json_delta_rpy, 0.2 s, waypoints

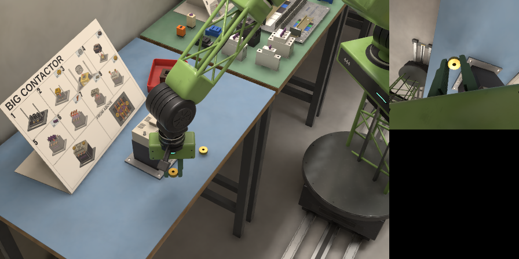R 938 265 59, 0 0 -100, 96 -29 0, 24. Base. Camera 1154 1017 1024, -24 -66 -71, -94 34 1

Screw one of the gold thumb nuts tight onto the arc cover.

{"arm": {"position": {"x": 5.2, "y": -12.2, "z": 29.4}, "rotation": {"roll": 0.0, "pitch": 0.0, "yaw": 19.5}, "grip": 0.12}, "base": {"forward": 0.0, "left": -0.1, "turn_left": 0.0}}
